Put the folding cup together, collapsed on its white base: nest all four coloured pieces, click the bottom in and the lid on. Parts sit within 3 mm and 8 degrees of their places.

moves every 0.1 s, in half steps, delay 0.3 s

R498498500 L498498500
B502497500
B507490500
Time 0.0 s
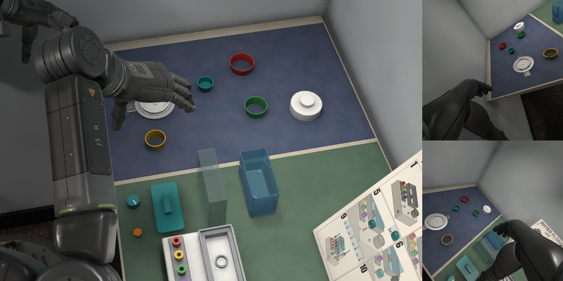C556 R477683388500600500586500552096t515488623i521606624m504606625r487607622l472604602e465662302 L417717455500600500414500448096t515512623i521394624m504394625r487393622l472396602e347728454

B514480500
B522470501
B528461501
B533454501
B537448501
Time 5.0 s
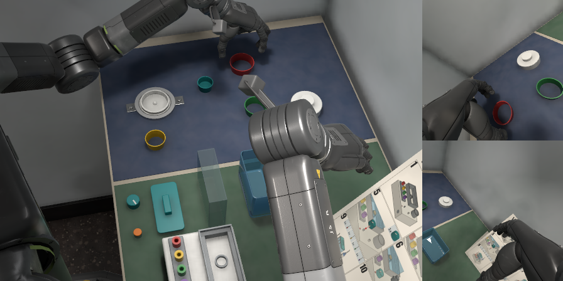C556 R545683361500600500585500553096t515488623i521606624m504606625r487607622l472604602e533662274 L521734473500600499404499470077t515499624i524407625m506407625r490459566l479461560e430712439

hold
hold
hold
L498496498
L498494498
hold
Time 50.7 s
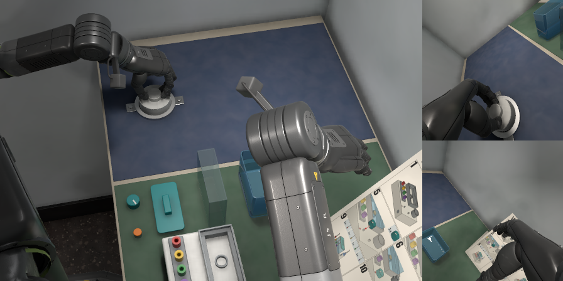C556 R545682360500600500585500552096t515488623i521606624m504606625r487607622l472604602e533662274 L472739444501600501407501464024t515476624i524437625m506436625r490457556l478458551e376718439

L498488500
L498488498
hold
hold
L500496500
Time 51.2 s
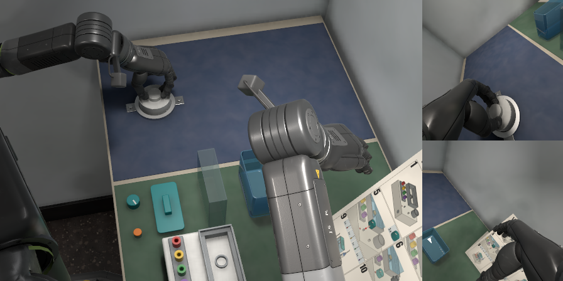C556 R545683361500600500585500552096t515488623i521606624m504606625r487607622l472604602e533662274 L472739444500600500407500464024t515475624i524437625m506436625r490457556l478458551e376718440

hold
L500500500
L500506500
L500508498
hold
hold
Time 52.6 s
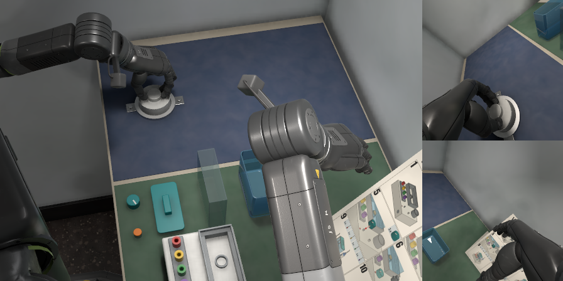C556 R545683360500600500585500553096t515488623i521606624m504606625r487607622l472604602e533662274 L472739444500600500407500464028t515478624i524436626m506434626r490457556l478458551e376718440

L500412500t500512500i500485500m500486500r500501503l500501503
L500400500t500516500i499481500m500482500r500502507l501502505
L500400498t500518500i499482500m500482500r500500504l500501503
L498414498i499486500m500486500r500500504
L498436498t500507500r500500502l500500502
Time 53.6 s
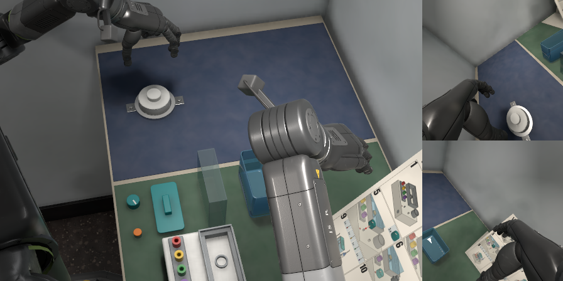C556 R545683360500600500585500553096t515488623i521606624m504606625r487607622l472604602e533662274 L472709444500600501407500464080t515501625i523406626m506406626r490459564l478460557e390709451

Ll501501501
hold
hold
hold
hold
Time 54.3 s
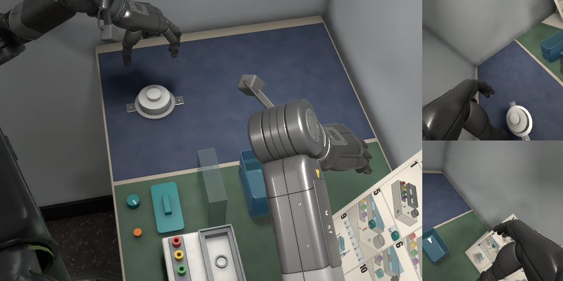C556 R545683361500600500585500553096t515488623i521606624m504606625r487607622l472604602e533662274 L472709444500600500407500464080t515501625i523406626m506406626r490460566l479461560e390709451

done
